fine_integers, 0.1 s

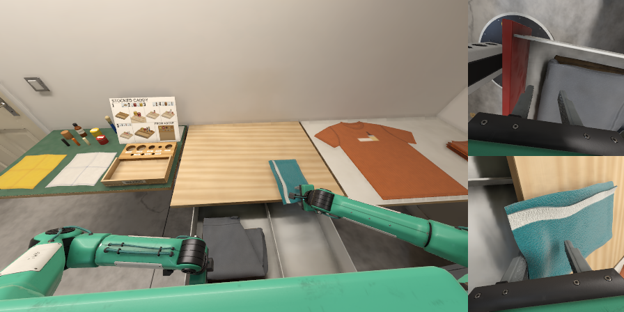R 526 -356 173, 58 1 -81, 81 1 58, 62. L 239 99 145, -8 -5 -100, 100 0 -8, 42. Base. Camera 135 -6 877, 70 -4 -71, -6 -100 0
52622,-35567,17329,18560,18744,6060,6186,23892,9865,14548,-21990,-22046,1421,4227,0,0,0

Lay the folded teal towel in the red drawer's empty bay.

52519,-35563,17709,18590,18760,6044,5835,23906,9853,14567,-21996,-22052,1426,4227,14,4,-2
